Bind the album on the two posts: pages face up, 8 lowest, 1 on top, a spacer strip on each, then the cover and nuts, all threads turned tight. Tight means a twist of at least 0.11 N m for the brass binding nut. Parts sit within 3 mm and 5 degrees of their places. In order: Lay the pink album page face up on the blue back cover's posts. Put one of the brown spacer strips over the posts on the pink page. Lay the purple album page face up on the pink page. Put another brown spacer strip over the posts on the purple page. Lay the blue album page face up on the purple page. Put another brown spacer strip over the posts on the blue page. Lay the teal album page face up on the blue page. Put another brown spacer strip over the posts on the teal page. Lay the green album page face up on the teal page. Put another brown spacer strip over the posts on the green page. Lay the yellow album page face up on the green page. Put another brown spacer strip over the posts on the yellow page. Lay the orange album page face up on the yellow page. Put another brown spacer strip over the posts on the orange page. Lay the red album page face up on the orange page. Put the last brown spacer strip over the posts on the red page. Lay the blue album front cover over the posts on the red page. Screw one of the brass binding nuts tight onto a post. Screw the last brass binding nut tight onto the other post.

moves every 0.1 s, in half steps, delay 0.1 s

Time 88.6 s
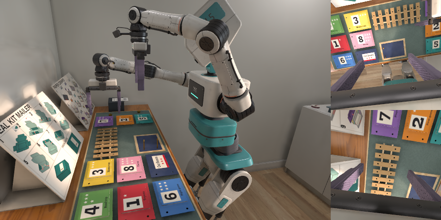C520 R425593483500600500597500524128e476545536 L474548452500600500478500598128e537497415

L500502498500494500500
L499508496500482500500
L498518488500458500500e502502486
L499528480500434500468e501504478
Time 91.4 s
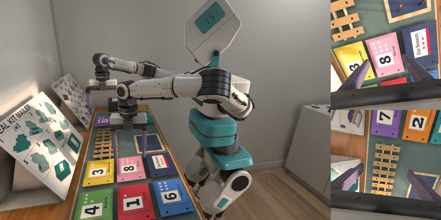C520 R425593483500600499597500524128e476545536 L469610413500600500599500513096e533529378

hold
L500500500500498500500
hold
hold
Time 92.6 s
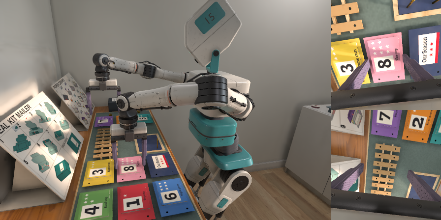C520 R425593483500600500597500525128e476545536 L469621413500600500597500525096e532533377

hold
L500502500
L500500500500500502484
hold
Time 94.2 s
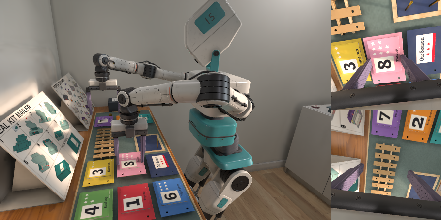C520 R425593483500600500597500524128e476545536 L469614413499600500597501525084e533531376

L515458571
L520478592500500498500e478468541
L524494605
L523500611
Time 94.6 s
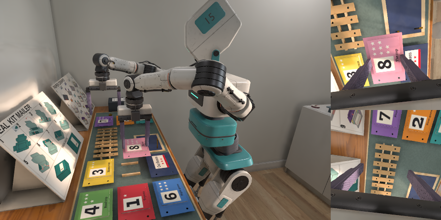C520 R425593483500600500597500525128e476545536 L473607430500600500597500525084e530524383

L523500611
L523502611
L522502609
L522502596
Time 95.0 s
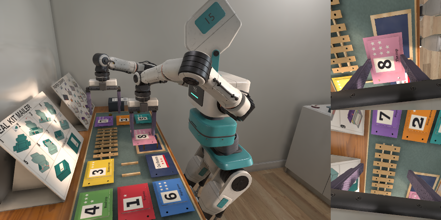C520 R425593483500600500597500525128e476545536 L477607452500600499597500525084e523520396

L518502580
L510500552
L504500527
L500500510
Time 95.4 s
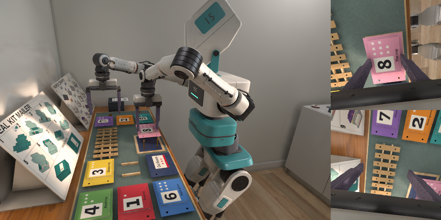C520 R425593483500600500597500524128e476545536 L481607470500600500597500525084e517518407

hold
L500500500
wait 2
L501500492
L504502484
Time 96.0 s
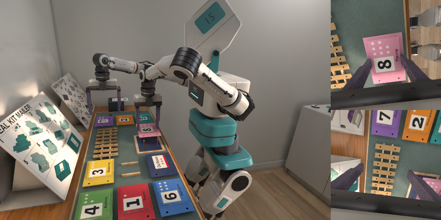C520 R425593483500600500597500525128e476545536 L481607471500600500597500525084e517518408

L505506481
L505508483
L502508488
L501508494
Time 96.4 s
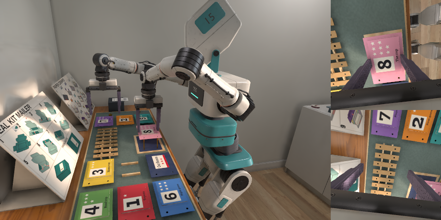C520 R425593483500600500597500524128e476545536 L482608468500600500597500525084e518518405

L501508496
L500506498
L500506500
L500506500
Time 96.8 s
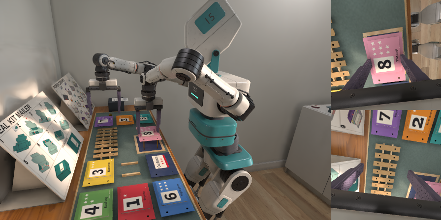C520 R425593483500600500597500524128e476545536 L482610466500600500597500525084e518519404

hold
hold
hold
L500510500
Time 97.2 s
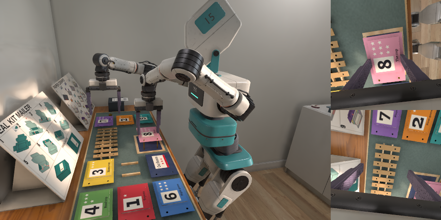C520 R425593483500600500597500524128e476545536 L482611466500600500597500525084e518519404

L500522500
L502534500
L502540500
L500538500
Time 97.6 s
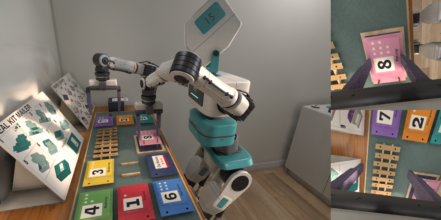C520 R425593483500600500597500525128e476545536 L483617466500600500597500524084e517521405

L498532500
L500522500
L500512500500500500510
hold
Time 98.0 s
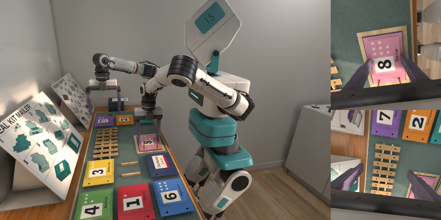C520 R425593483500600500597500525128e476545536 L483623466500600500597500525084e514524406

L500502500
hold
hold
hold
L498490498
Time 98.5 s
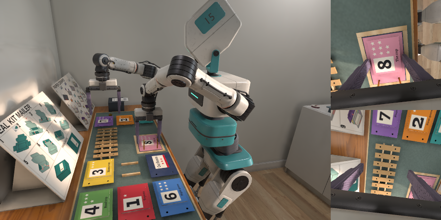C520 R425593483500600500597500525128e476545536 L483623466500600500597500525094e514524406

L491476491
L476452472
L459436451500500500523
R501504496 L440440428
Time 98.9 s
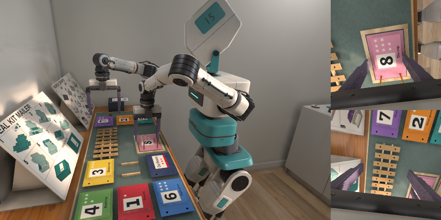C520 R425593483500600499597500524128e476545536 L480617463500600500597500525094e516522403

R503510492 L427452412
R505528481502500500500 L422472403
R509544469502500500489 L422492403
R510560461 L420502403
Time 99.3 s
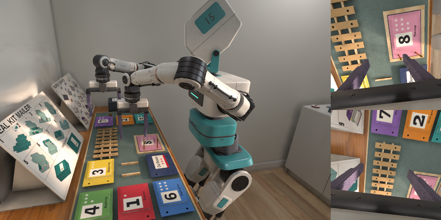C520 R426596481500600500597500525128e476546535 L465607445500600501597500524109e519524395

R511568457 L422502403
R510564459 L429500412
R510552463 L440500428
R508532477 L461500453
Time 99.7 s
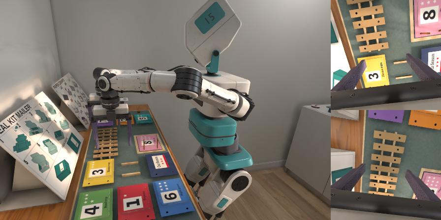C520 R428608473500600501597500524117e476553529 L450607426501600501597499524117e516532394

R503514490 L479500477
R501504496 L491500493
hold
R500500500
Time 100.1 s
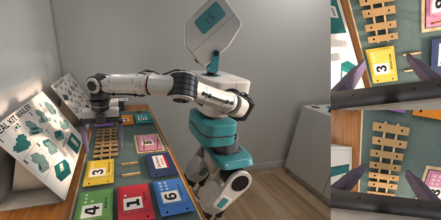C520 R429614469500600500597500524117e476555527 L443607418500600501597499524117e514534395

hold
hold
hold
R500506500
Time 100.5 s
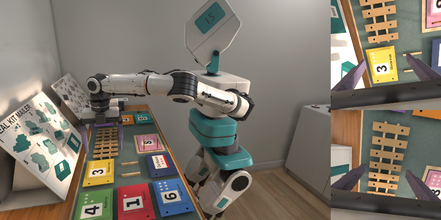C520 R429614469500600500597500524117e476555527 L442607418500600500597500524117e514534395

R500514502
R498522502
R498526502
R498526502
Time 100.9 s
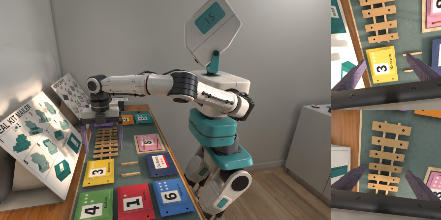C520 R429617469500600500597500524117e476557527 L442607418500600500597500524117e514534395

R500522502
R500514500
R500508500
R500504500
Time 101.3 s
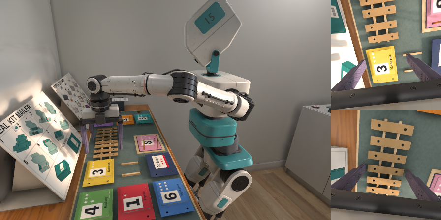C520 R429622469500600500597500524117e476559528 L442607418500600500597500524117e514534395

R500502500
R500500500500500500483
hold
hold
hold
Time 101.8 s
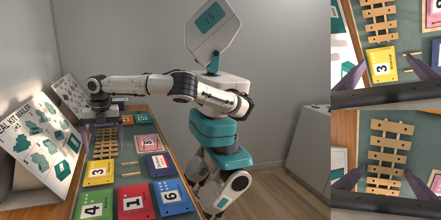C520 R429622469500600500597500524111e476559528 L442607418500600500597500524117e514534395

hold
hold
R502490500500500500494
R510476500
R530454501
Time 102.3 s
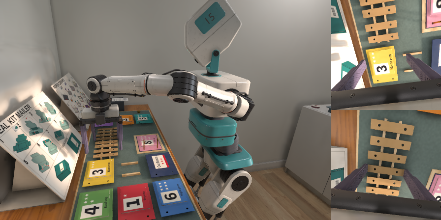C520 R429622469500600500597500524105e476559528 L442607418500600500597500524117e514534395

R554438502
R578440504500500498500
R596454505
R605474504
